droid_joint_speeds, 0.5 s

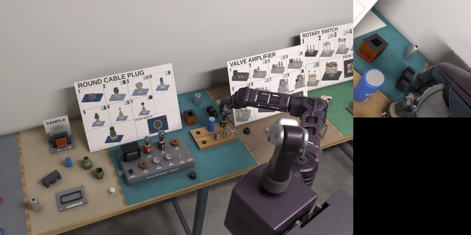R joints 85 67 -98 93 57 -53 55, 555 -359 89, 0 0 -100, 97 -25 0, 22, tips 12 21 104, 20 55 106, 6 56 105, -8 34 51, -17 34 46. Torso joints 683. Base. Camera -213 533 1162, 56 -45 -69, -60 -80 4

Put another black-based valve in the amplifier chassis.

[0.33, 0.00, 0.08, 0.12, 0.28, -0.31, -0.24, 0.92, 0.002, 0.009, -0.005, 0.000, -0.006, -0.002, -0.001, -0.006, -0.003, 0.000, 0.001, -0.005, -0.001, 0.000, -0.005, 0.001, 0.000, 0.000, 0.000]
